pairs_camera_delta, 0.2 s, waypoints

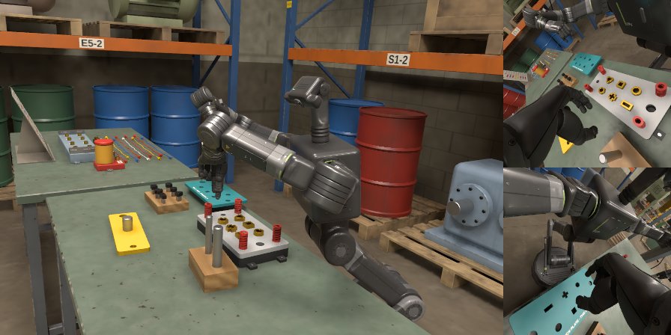R -111 -74 1659, -5 96 27, 85 19 -50, 27, tips 15 17 124, 16 76 126, 6 43 74, -10 40 66, -21 39 60. L -95 66 1161, -6 96 28, 12 28 -95, 35, tips 15 -22 124, 24 -71 125, 6 -71 125, -10 -41 66, -21 -39 60. Base. Camera 589, 5 -96 -27

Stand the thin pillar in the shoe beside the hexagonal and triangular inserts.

R: position x=+0 y=+0 z=+0 grip=-1 thumb thumb_x=+0 thumb_y=+0 thumb_z=+0 index index_x=+0 index_y=+0 index_z=+0 middle middle_x=+0 middle_y=+0 middle_z=+0 ring ring_x=+0 ring_y=+0 ring_z=+0 little little_x=+0 little_y=+0 little_z=-1 | L: position x=-13 y=+20 z=-49 rotation rx=-0.3 ry=-1.1 rz=-0.7 thumb thumb_x=+0 thumb_y=+0 thumb_z=+0 index index_x=+0 index_y=+0 index_z=+0 middle middle_x=+0 middle_y=+0 middle_z=+0 ring ring_x=+0 ring_y=+0 ring_z=-1 little little_x=+0 little_y=+1 little_z=+0 | base forward=+0 left=+0 turn_left=+0.0
